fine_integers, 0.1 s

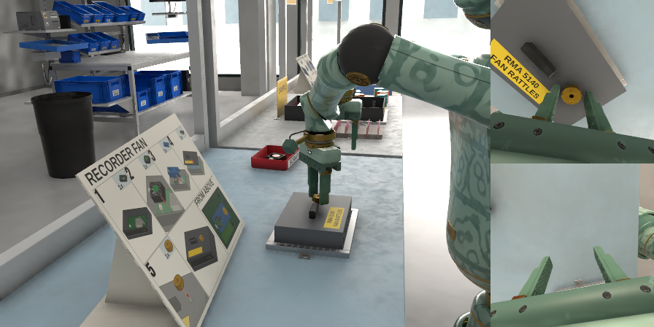R 385 -275 1004, -1 0 -100, -99 16 1, 68. L 439 -37 948, 0 -1 -100, 48 -88 1, 40. Camera 449 990 1350, 14 -94 -30, -99 -14 -3
38545,-27468,100392,20295,-23878,-69,6783,43911,-3651,94779,30365,7746,-83,4000

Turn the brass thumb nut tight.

38550,-27481,100390,20291,-23879,-66,6783,43960,-3669,94830,30369,7748,-85,2200
